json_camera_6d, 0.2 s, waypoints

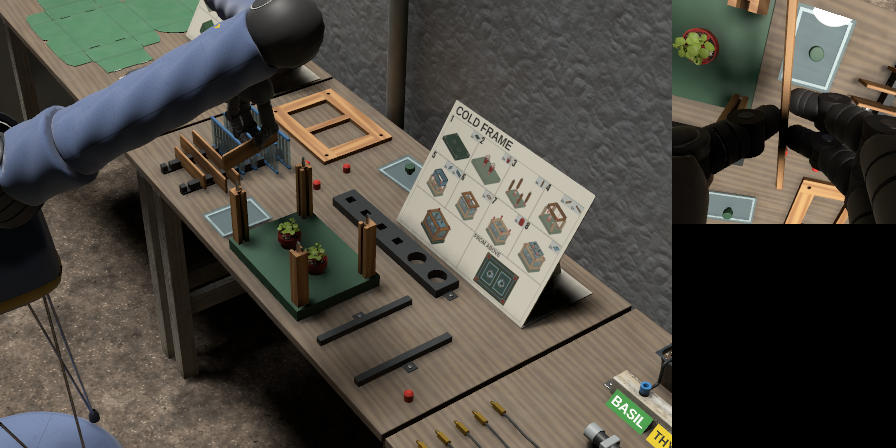R -169 -180 2245, 2 77 63, -71 -43 55, 1, tips 0 -12 176, 15 11 178, -15 11 178. Base. Camera 2237, -1 -79 -61
{"arm": {"position": [-0.169, -0.180, 2.245], "rotation": [-0.703, 0.465, -0.538, -0.711, -0.433, 0.554], "gripper": 0.001, "thumb": [0.000, -0.012, 0.176], "index": [0.015, 0.011, 0.178], "middle": [-0.015, 0.011, 0.178]}, "base": [0.000, 0.000, 0.000]}

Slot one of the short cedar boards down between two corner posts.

{"arm": {"position": [-0.136, -0.169, 2.219], "rotation": [-0.803, 0.373, -0.465, -0.596, -0.496, 0.631], "gripper": 0.000, "thumb": [0.000, 0.002, 0.170], "index": [0.015, 0.000, 0.174], "middle": [-0.015, 0.000, 0.174]}, "base": [0.000, 0.000, 0.000]}
